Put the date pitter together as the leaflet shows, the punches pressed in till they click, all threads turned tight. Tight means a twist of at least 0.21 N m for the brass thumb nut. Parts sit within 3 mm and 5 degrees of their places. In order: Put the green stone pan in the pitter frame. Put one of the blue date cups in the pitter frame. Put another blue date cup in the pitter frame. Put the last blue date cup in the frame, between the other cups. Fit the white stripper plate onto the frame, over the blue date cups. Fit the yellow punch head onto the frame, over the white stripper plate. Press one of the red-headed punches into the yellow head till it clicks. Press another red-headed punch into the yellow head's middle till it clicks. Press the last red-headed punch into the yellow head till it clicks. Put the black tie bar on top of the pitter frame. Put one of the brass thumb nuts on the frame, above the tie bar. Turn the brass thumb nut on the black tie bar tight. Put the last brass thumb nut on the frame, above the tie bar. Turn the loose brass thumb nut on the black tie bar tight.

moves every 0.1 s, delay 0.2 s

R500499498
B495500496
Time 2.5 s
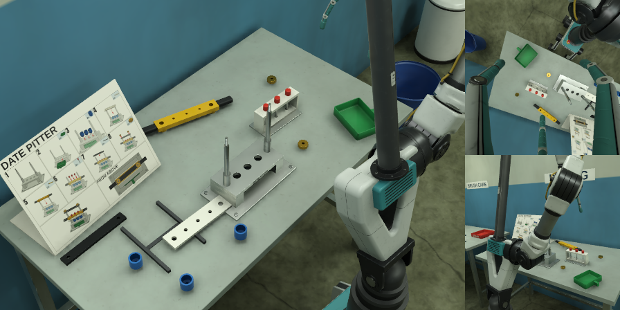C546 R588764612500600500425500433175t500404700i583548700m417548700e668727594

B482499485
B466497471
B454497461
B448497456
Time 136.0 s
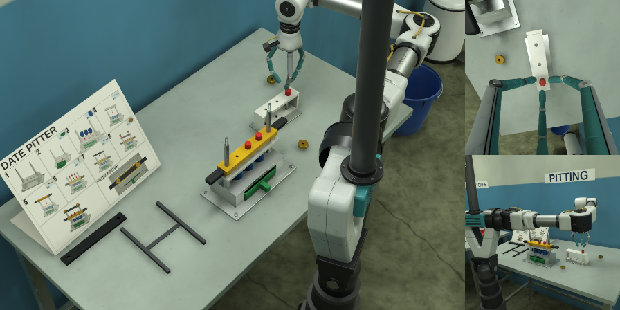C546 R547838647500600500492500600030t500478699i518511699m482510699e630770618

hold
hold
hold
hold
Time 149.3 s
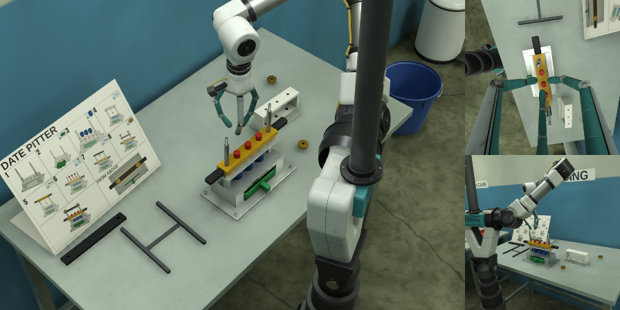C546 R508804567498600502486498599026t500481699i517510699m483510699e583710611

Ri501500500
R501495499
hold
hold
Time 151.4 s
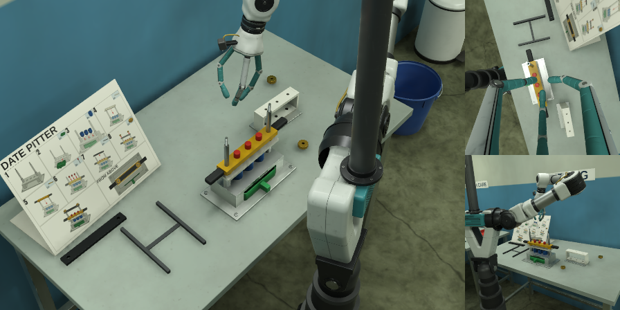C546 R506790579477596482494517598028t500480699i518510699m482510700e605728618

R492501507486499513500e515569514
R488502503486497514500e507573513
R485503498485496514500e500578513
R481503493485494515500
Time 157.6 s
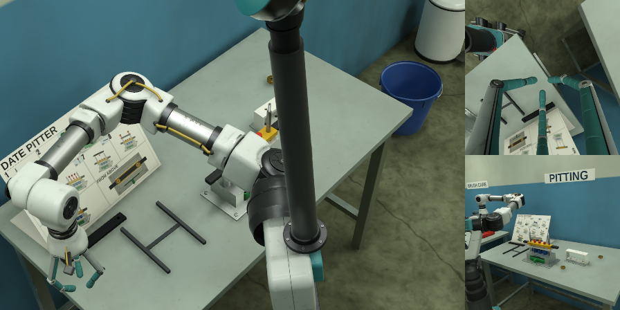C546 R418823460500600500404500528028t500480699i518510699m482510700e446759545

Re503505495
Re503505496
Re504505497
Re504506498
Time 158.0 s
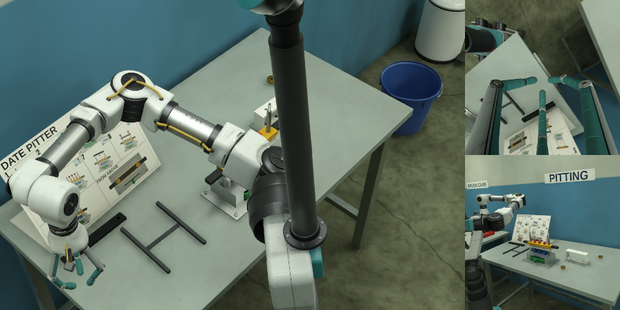C546 R418823461500600499404500529028t500480699i518510699m482510700e446759545

Re504506498
Re504506498
Re504506498
Re504506498
Re504506498
Re504506498
Re504506498
R501499499500500500500
hold
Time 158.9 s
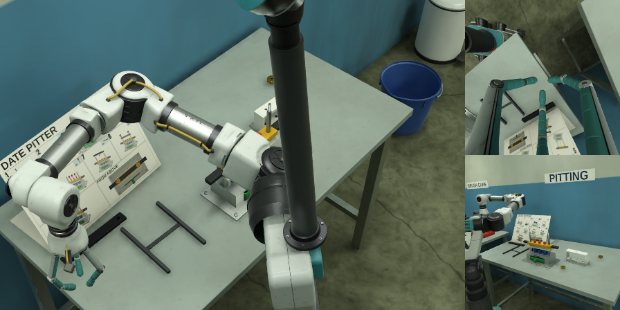C546 R418823460500600499404500529028t500480699i518510699m482510700e446759544

R501501503500501500500t500495500i504503500m496502500
R499505511500502500500t500489500i509505500m491505500e507497511
R498511523500505500500t500486500i512507500m488507500e514491521
R496518538500508500500e522484530
R495525549501510500500e528483536
R492528556500511500500e532481537
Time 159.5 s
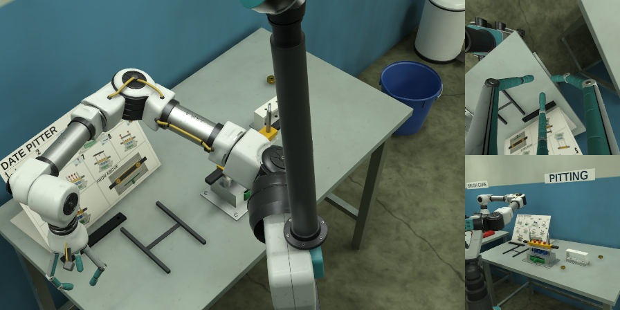C546 R417825463500600499405500531047t500469699i526515699m474515700e447758547

R493529559500512500500e532487536
R492529560500512500500e530495535
R492528560500512500500e529499533
R494528560501512501500
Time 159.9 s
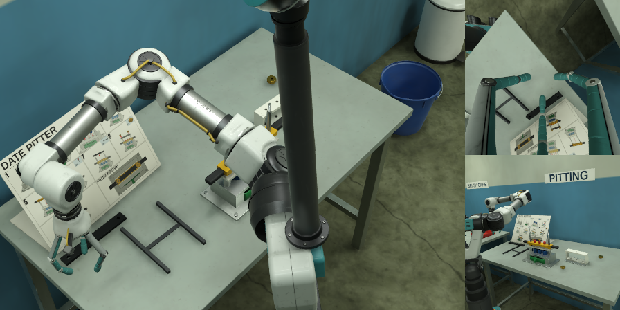C546 R414835483500600499410501543057t500465699i530518699m470517700e459752561

R494531560501513500500e525506528
R492532559501515500500e523509526
R492532557501515500500e521513524
R494534554501512500500e518515521
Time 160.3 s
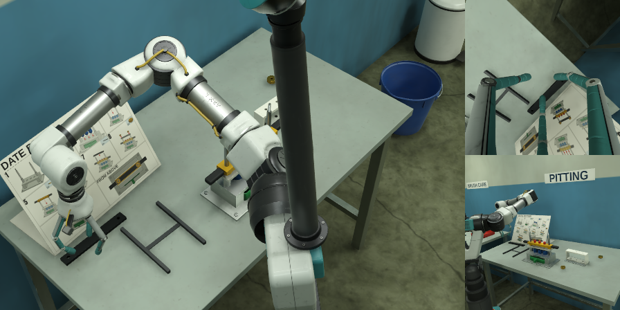C546 R412844500500600499416500554057t500465699i530518699m470517700e466752569

R495536546501508500500e513512515
R496535533e506509509
R498528519
R500517508
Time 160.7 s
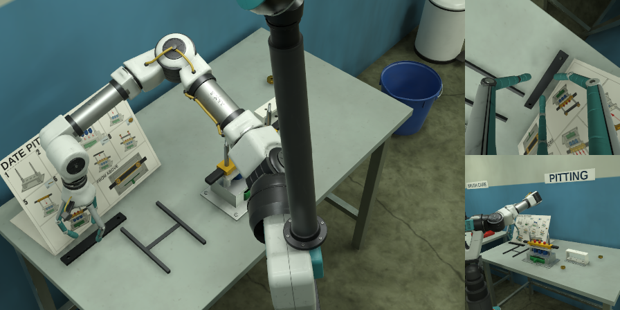C546 R409855519501600500425501566057t500465699i530518699m470517700e472756576

hold
hold
hold
hold
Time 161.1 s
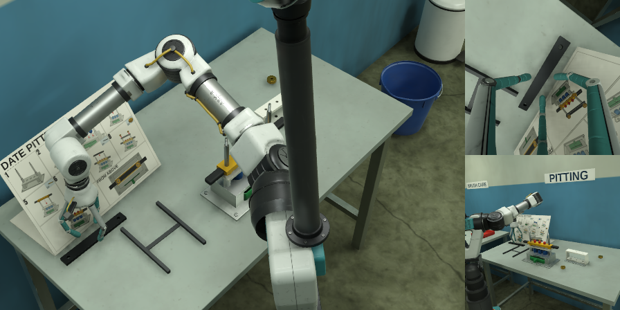C546 R408863524501600500425500567057t500465699i530518699m470517700e472757577

hold
hold
R501503499500501501500e499495498
R501506499e498494497
R501509499e496494496
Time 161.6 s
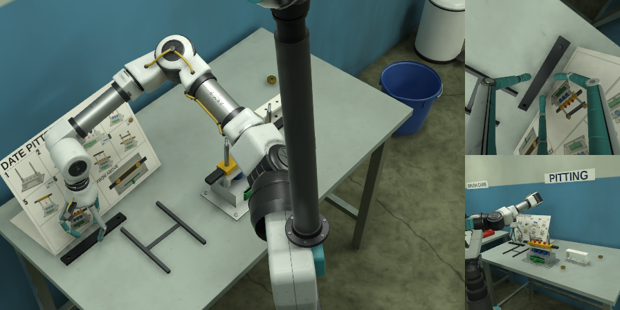C546 R408863524501600500425500567057t500465699i530518699m470517700e472757577

R502510499e496497496
R501510499e496497496
R502509499e496498496
R500504499e498499498
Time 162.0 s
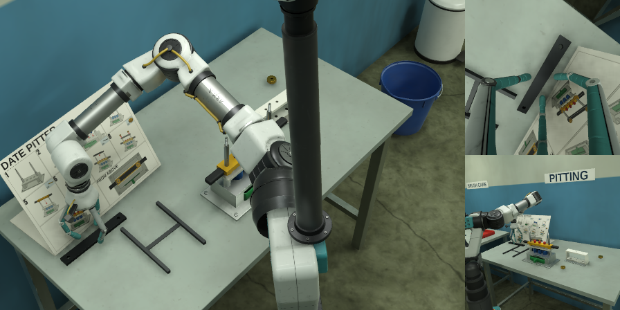C546 R408865524500600500426500567057t500465699i530518699m470517700e471755575

R501501499e499500499
hold
hold
hold
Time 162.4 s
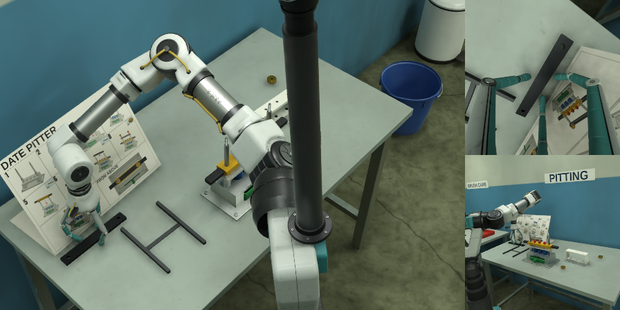C546 R409868524500600500426500567057t500465699i530518699m470517700e470754574

hold
Rt500505500i496498500m505497500
Rt500511500i491495500m510494500
Rt500512500i490494500m511494500
Rt500501500i498499500m502499500
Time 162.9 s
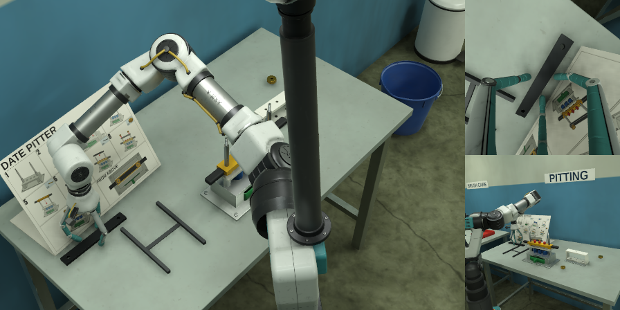C546 R408868524500600500426500567056t500466699i530517699m470517700e470754574

Rt500505499i494496499m507496498
Rt500509497i490493497m511493496
Rt500512497i486492496m514491496
Rt500513497i489492497
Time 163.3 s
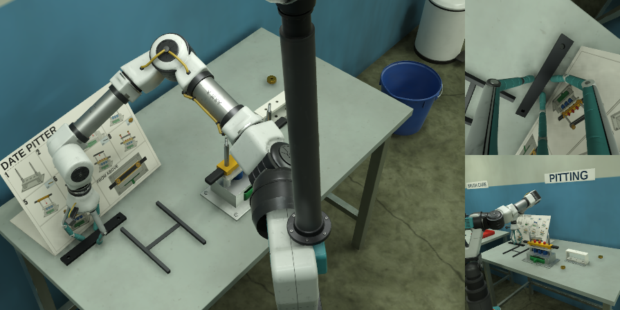C546 R408868524500600500426500567039t500474699i522513699m478513699e470754574

Rt500513497i494492498m506491498
Rt500512497i497492498m504491498
Ri497491498m504490498
hold
R501497499i498490498m503490498e500497499
R502489499e502494500
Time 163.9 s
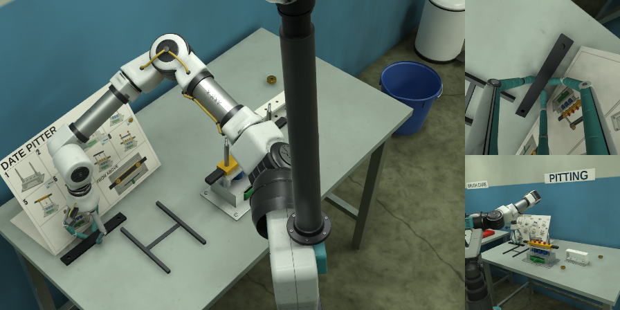C546 R408868524500600500426500567028t500475699i515511698m486511698e470754574

R504478497
R509463493i498491498m502490498
R516452490500499500500
R520447487500493500500
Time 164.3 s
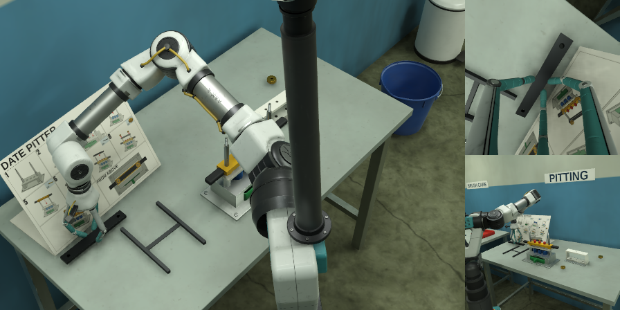C546 R409865523500600500426500567028t500475699i515511698m486511698e471752574

R523446485500487500500i500491498m501489498
R526446483500483500500
R528445481500483500500
R530443481500484499500e520487508
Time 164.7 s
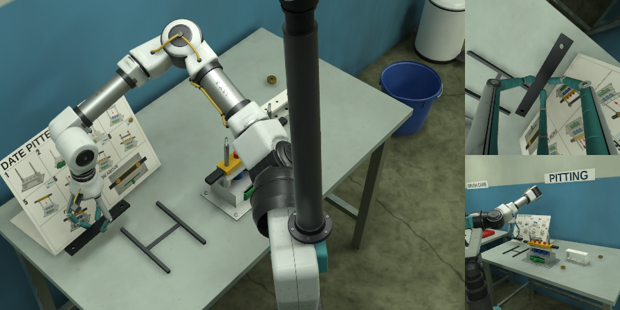C546 R415848520499600500421499561028t500474699i515510698m485510698e477745576

R531442480500485499500
R531443480500486499500
R530443480500486500500
R530443480500486500500
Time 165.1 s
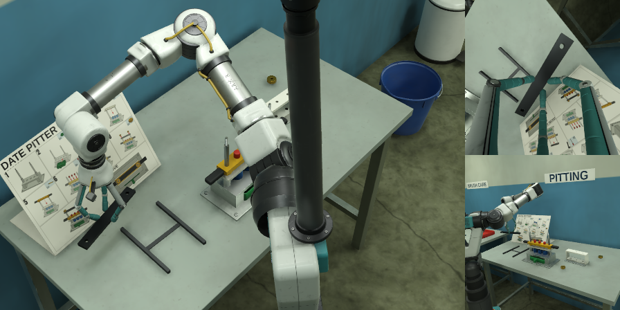C546 R424830514499600500411499545028t500474699i515510697m485510698e483739578

R530443481500485500500
R529444481500486499500
R528447482500487499500e511487499
R524455484500489499500t500514496i501491499
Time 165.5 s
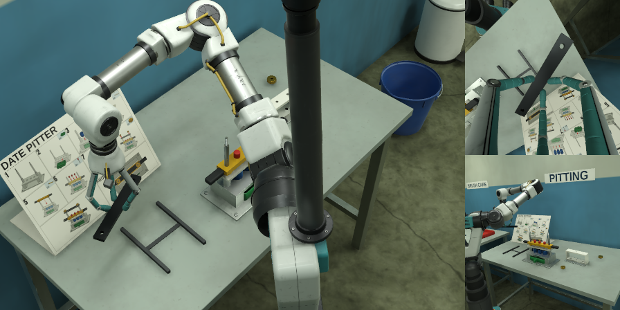C546 R434812508499600499405499530028t500474699i515510697m485510698e489733578

R519465487500491500500
R512478492
R507488495500497500500t500513497i492495498m508494497
R503495498
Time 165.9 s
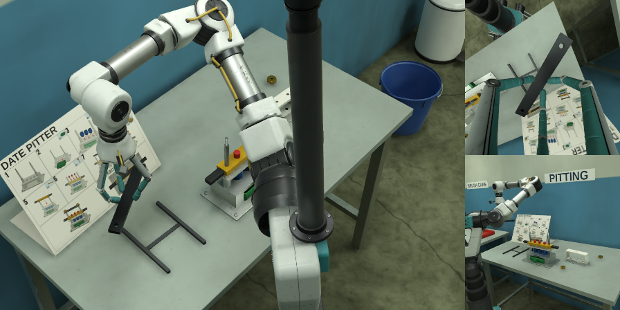C546 R441798503499600499402499518029t500474699i516510698m485510698e492728577

hold
Ri495492497m506492497
hold
hold
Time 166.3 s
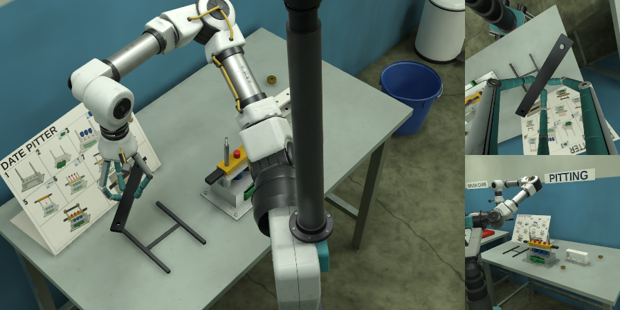C546 R442797503499600499401499516027t500475699i513511698m487511698e493727576

Ri495494498m506493498 B499499497
B497495487
B493490473
B489484459
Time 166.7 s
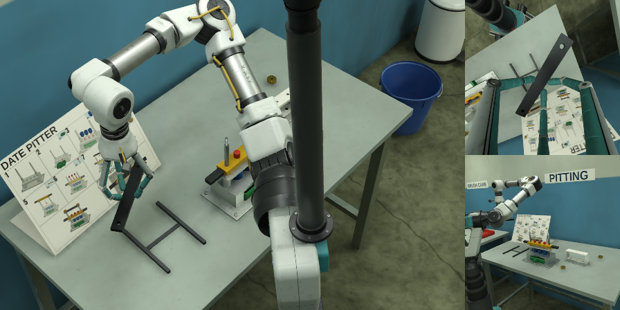C546 R443797503499600499401500517027t500475699i513511697m487511698e493728577

B485479447
B482475437
B479473430
B477472425
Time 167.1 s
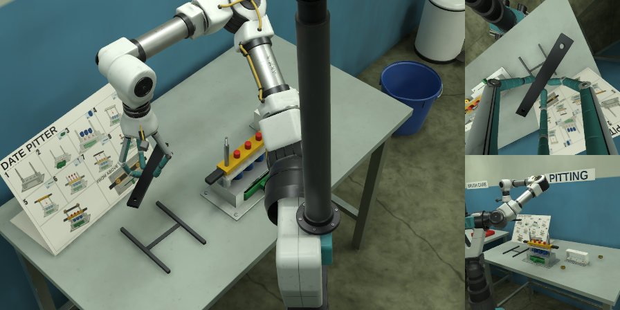C546 R455797524499600499405499530027t500475699i513511697m487511698e512728589

B477472423
B478473424
B479474429
B481476436
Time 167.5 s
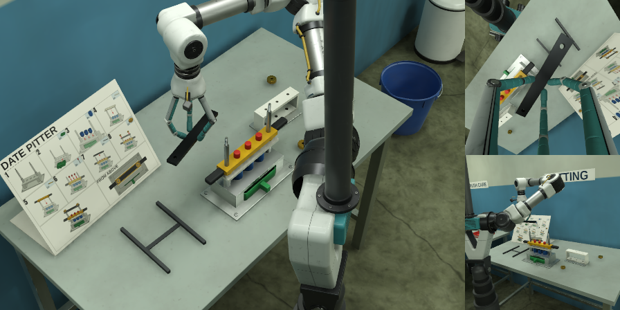C546 R482797555499600499413499550027t500475699i513511697m487511698e550728605

B484480445
R499498497i495493498m506492497 B488484456
B492489469
B496494484
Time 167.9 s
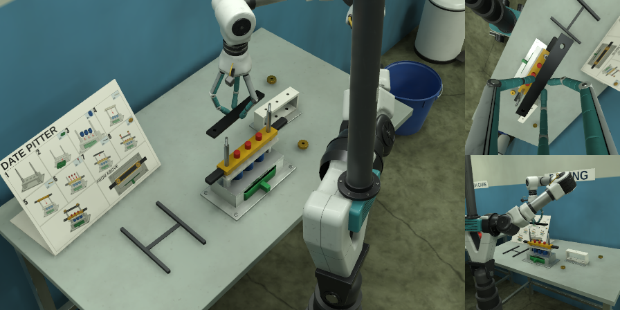C546 R511797575499600499424499565026t500475699i513511697m487511698e591727611

hold
hold
hold
hold
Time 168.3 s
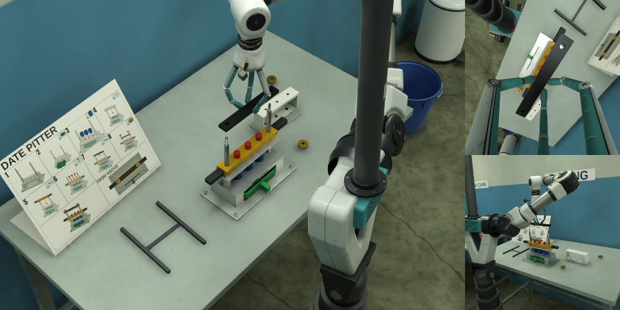C546 R514797577499600500426499568026t500475699i513511697m488511698e596727611

hold
hold
hold
hold
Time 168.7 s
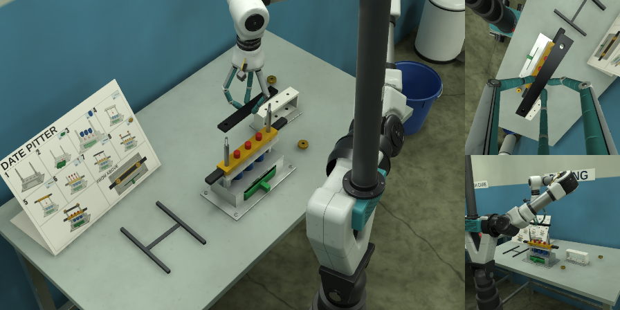C546 R514797577499600500426499568026t500475699i513511697m488511698e596727612

hold
R500500498m505491497e502497502
R501505498
R501512497500500499500
R501516497m506493498
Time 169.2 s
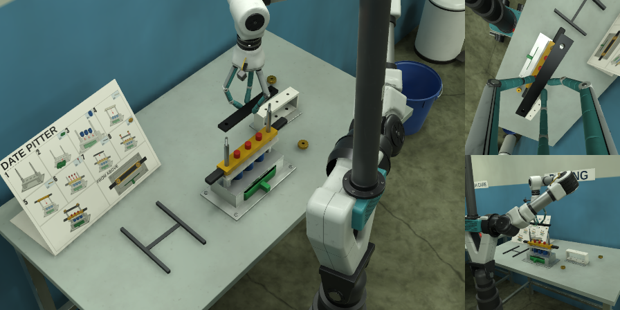C546 R514797577499600500426499567026t500475699i513511697m488511698e597727612

R500516498
R500510498
hold
hold
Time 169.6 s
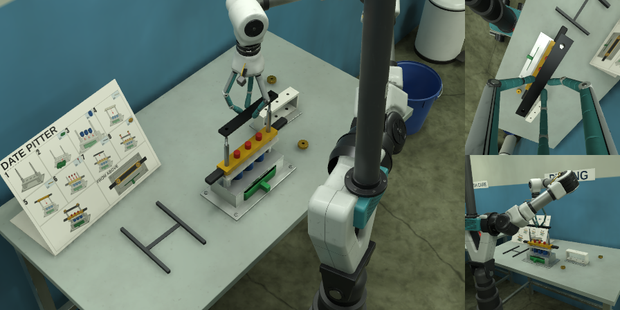C546 R514802577500600500426500568026t500475699i513511697m488511698e596727612

hold
hold
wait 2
R499503499500500499500e498496501
R499507499501501498500m505492497e495496501
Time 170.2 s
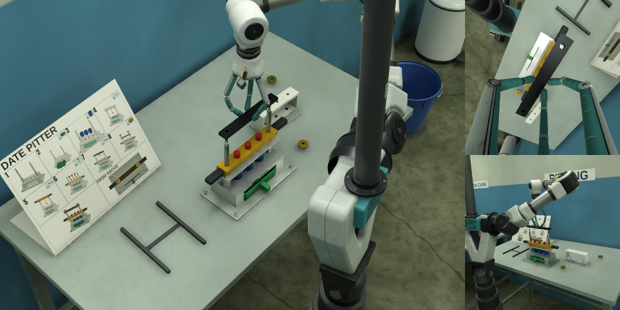C546 R515803577500600500426500568026t500475699i513511697m488511698e596727613

R499511498e494498502
R499512498e497503503
R500508498
hold
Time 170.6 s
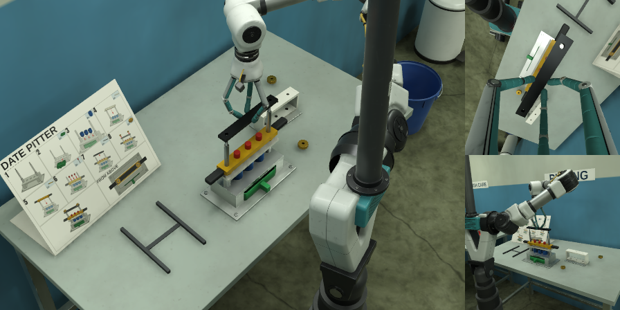C546 R514806577502600500427501568026t500475699i513511697m488511698e594726613

hold
hold
hold
R500505499e501499503
R500511499499499500500
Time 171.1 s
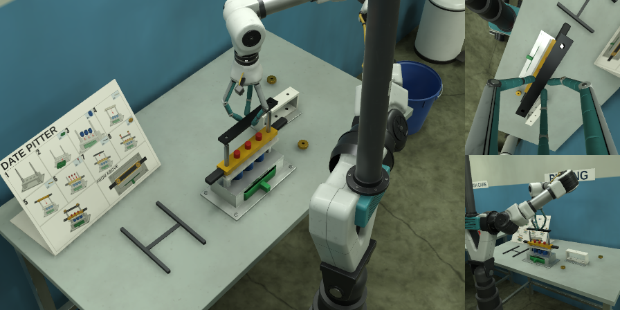C546 R514807577502600500427501568026t500475699i513511697m488511698e593726613

R500514499
R501514498
R500509499500500501500
hold
